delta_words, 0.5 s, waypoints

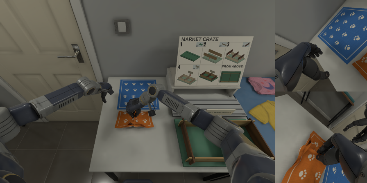R -23 676 383, 0 100 0, -100 0 -1, 0, tips 15 36 125, 21 50 125, 5 50 126, -13 47 122, -27 49 109. L -185 634 493, 0 100 0, -26 0 -97, 62, tips 15 -8 124, 21 -86 126, 4 -85 126, -13 -86 121, -27 -88 109. Base. Head 0 50. Camera 729, 0 77 64, 100 0 0

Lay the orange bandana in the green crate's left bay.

R right 16 up 67 near 10t503525490i499486494m500493496r500500500l500500500 L right 0 open 1t500500500i500500500r500500500 B500500500
